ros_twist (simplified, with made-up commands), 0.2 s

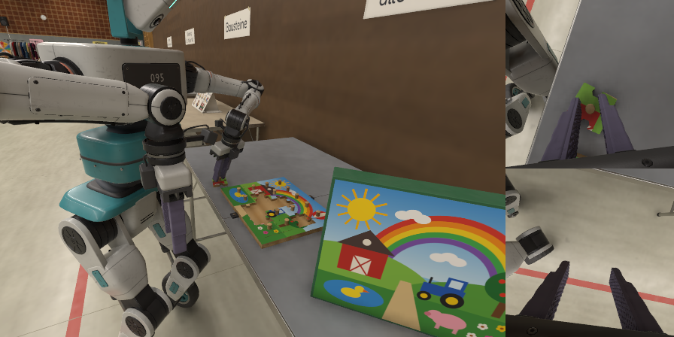R 354 -223 128, 0 0 -100, 79 -62 0, 58. L 193 238 28, -33 10 -94, 29 96 0, 25. Base. Camera 639 -542 458, -33 85 -40, 92 38 4

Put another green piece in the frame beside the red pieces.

right_twist: {linear: {x: 0.000, y: 0.000, z: 0.000}, angular: {x: 0.00, y: 0.00, z: 0.00}}
right_gripper: {position: 0.058}
left_twist: {linear: {x: 0.004, y: -0.001, z: -0.008}, angular: {x: 0.00, y: 0.00, z: 0.00}}
left_gripper: {position: 0.025}
cmd_vel: {linear: {x: 0.000, y: 0.000}, angular: {z: 0.00}}
